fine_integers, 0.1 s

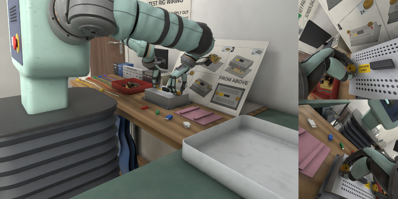R 478 -74 882, 0 0 -100, -98 21 0, 17, tips 12 23 104, 20 52 105, 5 53 105. L 480 76 880, 0 0 -100, -83 -55 0, 17, tips 12 -24 104, 19 -53 105, 5 -53 105. Base. Camera -141 -713 1144, 56 76 -32, 80 -60 -1
47834,-7374,88151,-19766,24412,-2,1670,1200,2310,10423,2019,5228,10523,516,5252,10511,48016,7649,88040,-27660,14865,58,1675,1225,-2368,10387,1945,-5324,10508,475,-5282,10484,0,0,0

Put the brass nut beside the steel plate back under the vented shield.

47838,-7400,88090,-18134,25661,7,162,1421,4175,9819,1877,4255,10236,504,4563,10229,47956,7741,88075,-26560,16762,70,182,1374,-4065,9824,1826,-4488,10267,456,-4528,10203,13,-2,-1
